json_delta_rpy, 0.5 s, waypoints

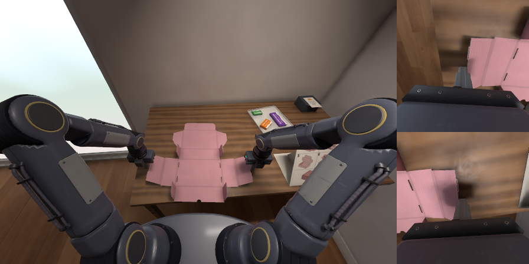R 394 -275 67, 0 -1 -100, -2 -100 1, 0. L 403 264 67, 0 1 -100, -1 -100 -1, 0. Base. Head 0 49. Camera 50 0 742, 65 0 -76, 0 -100 0

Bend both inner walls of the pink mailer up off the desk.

{"right": {"position": {"x": 0.2, "y": -6.0, "z": -7.1}, "rotation": {"roll": 0.5, "pitch": 0.0, "yaw": 0.0}}, "left": {"position": {"x": 0.9, "y": 6.0, "z": -7.1}, "rotation": {"roll": -0.5, "pitch": 0.1, "yaw": -0.1}}, "base": {"forward": 0.1, "left": -0.2, "turn_left": 0.0}, "head": {"pan": 0.1, "tilt": 0.0}}
